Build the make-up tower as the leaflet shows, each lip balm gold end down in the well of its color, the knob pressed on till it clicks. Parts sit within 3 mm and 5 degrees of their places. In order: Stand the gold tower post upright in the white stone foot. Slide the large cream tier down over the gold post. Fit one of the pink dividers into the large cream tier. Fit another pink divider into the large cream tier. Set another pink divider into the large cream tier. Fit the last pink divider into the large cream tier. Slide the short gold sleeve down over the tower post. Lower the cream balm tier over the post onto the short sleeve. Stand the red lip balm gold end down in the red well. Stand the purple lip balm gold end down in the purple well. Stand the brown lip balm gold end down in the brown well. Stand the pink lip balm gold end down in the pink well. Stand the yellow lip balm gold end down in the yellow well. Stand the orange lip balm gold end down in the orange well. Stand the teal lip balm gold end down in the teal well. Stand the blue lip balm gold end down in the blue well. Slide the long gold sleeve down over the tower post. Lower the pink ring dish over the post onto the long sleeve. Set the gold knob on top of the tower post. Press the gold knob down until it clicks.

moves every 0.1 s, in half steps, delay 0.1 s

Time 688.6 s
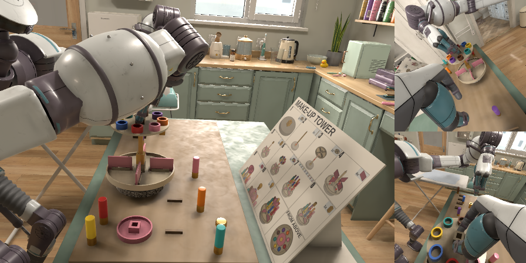C523 R471572440462593502503499600008t522537653i524576655m509555579e417553338 L476572506500600500482500598020t521470653i523414655m509446593e432566624

R500528500
R500558500
R500576500t501514496e492534490
R500578500t501511497i502490497e494532492
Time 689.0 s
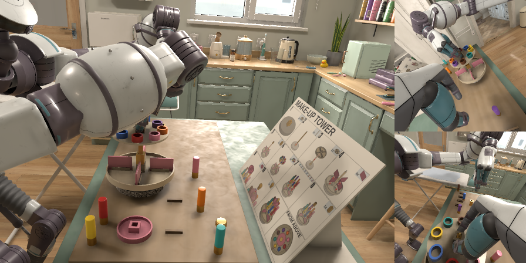C523 R471580440462593502503499600008t522537653i524576655m509555579e417557337 L476572506500600500482500598020t521470653i523414655m509446593e432566624

R500566500t500504499i500497499e496530494
R500548500t500499500i500501500e494524494
R500522500
Rt500499500
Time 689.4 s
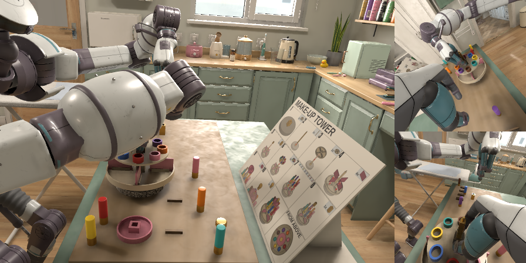C523 R471593440462593502503499600010t522536653i523578655m509555579e416563335 L476572506500600500482500598020t521470653i523414655m509446593e432566624

Rt501499500i500501500
Rt501497500i500503500
Rt501493500i499509500m500499503
Rt500494500i499507500m500498508
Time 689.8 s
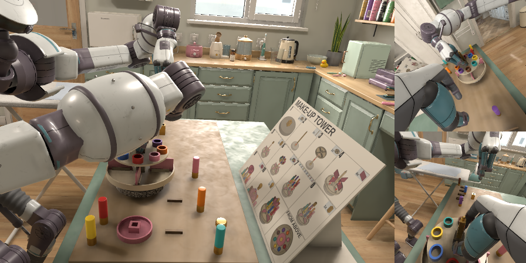C523 R471593440462593502503499600013t522534653i523580655m509555579e416564335 L476572506500600500482500598020t521470653i523414655m509446593e432565624

Rt499497500m500498509
Rt499500500m500499509
Rm499501507
hold
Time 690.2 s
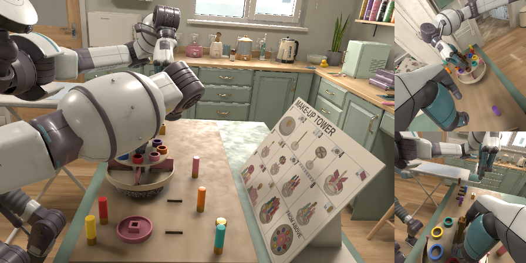C523 R471593440462593502503499600020t522530653i523586655m509553590e416564335 L476572506500600500482500598020t521470653i523414655m509446593e432565624

R502498500
R514482500
R528464496t500501500i500499500m500500501
R538454486500502498500
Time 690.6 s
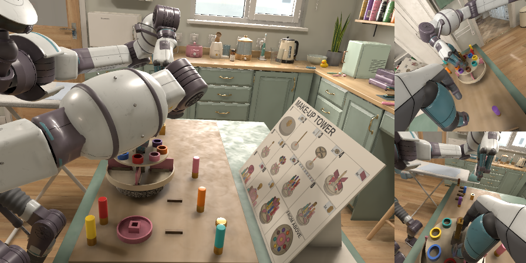C523 R474589439462593502503499600020t521530653i523586655m508554592e417562337 L476572506500600500482500598020t521470653i523414655m509446593e432565624

R540454472500508494500t500501500e498470500
R533470434498518486500e462474468
R517490396494530478500e423488435
R495506378494536474500e391500417
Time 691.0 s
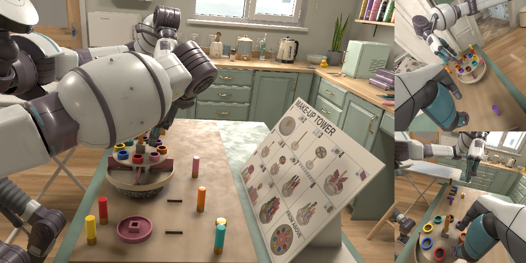C523 R482583426472596504516500599019t522531653i523586655m508554593e410558331 L476572506500600500482500598020t521470653i523414655m509446593e432566624

R473516382494536474500e369506413
R443530402494534476500e353512417
R419540423496532478500e339516425
R406542437496528480500
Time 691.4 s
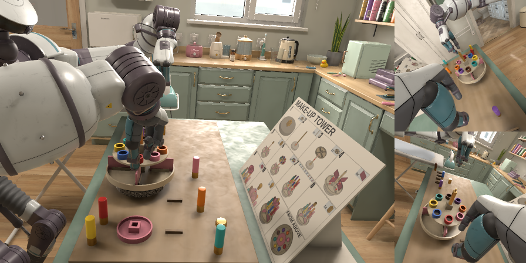C523 R472589404491599506541498591018t522531653i523585655m508554593e378560313 L476572506500600500482500598020t521470653i523414655m509446593e432565624

R406542445496524482500
R430542461496518488500
R460540478498512494500
R486526492500504498500
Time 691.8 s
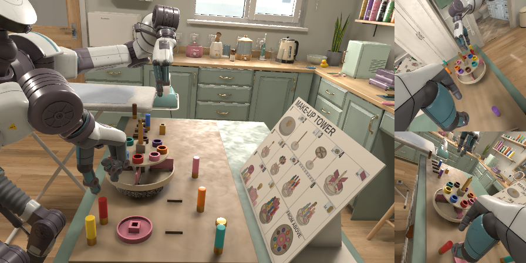C523 R457597395502600504553496585018t522531653i523585655m508554593e356563307 L475572506500600500482500598020t521470653i523414655m509446593e432565624

R498510498
hold
hold
R500518500
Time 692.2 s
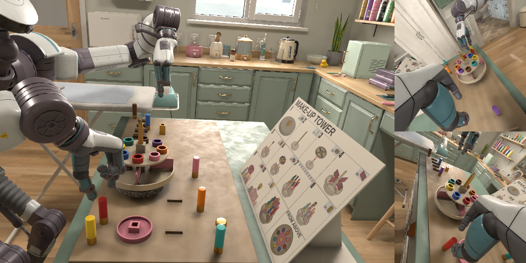C523 R457599395502600504554495584018t522531653i523585655m508554593e351564306 L476572506500600500482500598020t521470653i523414655m509446593e432565624

R500540498t500501500i500497500
R502548498t500504500i501494500
R502542500
R500524500t500504500i501494500
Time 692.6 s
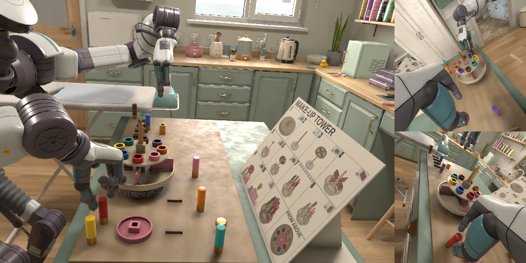C523 R457608394502600504554496584013t522534653i523581655m508554593e351567306 L476572506500600500482500598020t521470653i523414655m509446593e432565624

Rt499504500i500494500
Ri500494500
Rt500504500i501494500
Rt500504500i501494500
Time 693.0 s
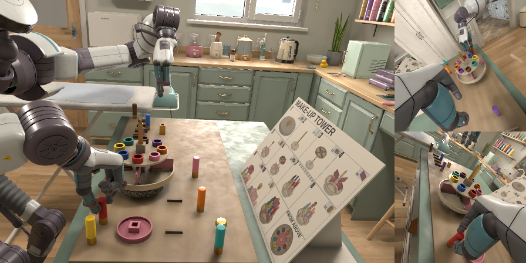C523 R457609394502600504554495584007t521537653i524575655m508554593e351567306 L476572506500600500482500598020t521470653i523414655m509446593e432565624

Rt500502500i500497499
Rt501505498i501493497m500500498
Rt501510497i501490496m500499496
Rt501511497
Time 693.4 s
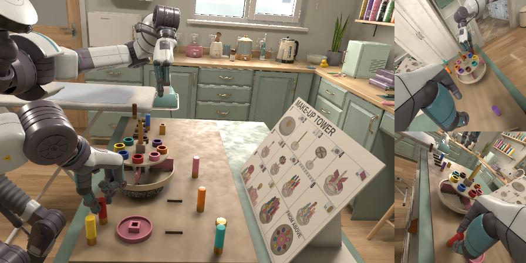C523 R457609394502600504554495584005t521537653i524572655m508554591e351567306 L476572506500600500482500598020t521470653i523414655m509446593e432565624

R500498500m500500496
R500484500m501500496
R500470500i502490497m501500496
R500466500m500500496e502484500
